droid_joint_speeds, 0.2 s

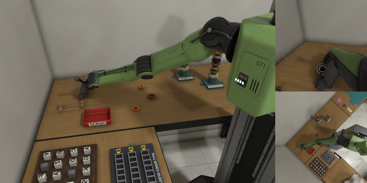R joints 27 47 30 -41 109, 445 -756 3, 48 -22 -85, -42 -91 0, 21, tips 17 21 107, 17 71 108, 6 44 64, -10 41 57. Torso joints 674. Base. Camera 637 294 704, -40 -73 -56, -87 49 -2

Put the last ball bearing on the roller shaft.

[0.01, 0.01, 0.01, -0.02, -0.01, 0.94, 0.000, 0.000, 0.000, 0.000, 0.000, 0.000, 0.000, 0.000, 0.000, -0.005, 0.007, -0.003, 0.084, 0.000, 0.000, 0.00]
